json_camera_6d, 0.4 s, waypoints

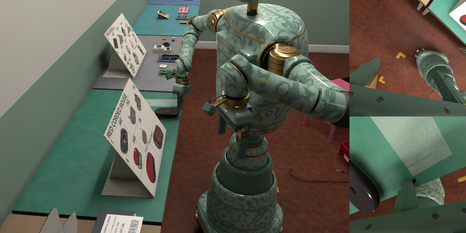R 24 -53 1749, -9 92 38, 41 -31 86, 0. L 156 70 967, 1 84 54, -31 -51 80, 110. Base. Camera 903, -1 -85 -53
{"right": {"position": [0.024, -0.053, 1.749], "rotation": [-0.907, -0.233, 0.351, 0.411, -0.309, 0.858], "gripper": 0.000}, "left": {"position": [0.156, 0.070, 0.967], "rotation": [-0.951, 0.170, -0.259, -0.310, -0.508, 0.804], "gripper": 0.110}, "base": [0.000, 0.000, 0.000]}

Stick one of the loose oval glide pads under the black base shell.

{"right": {"position": [0.035, -0.060, 1.768], "rotation": [-0.990, -0.075, 0.118, 0.137, -0.371, 0.919], "gripper": 0.000}, "left": {"position": [0.156, 0.069, 0.967], "rotation": [-0.951, 0.170, -0.259, -0.310, -0.507, 0.804], "gripper": 0.110}, "base": [0.000, 0.000, 0.000]}
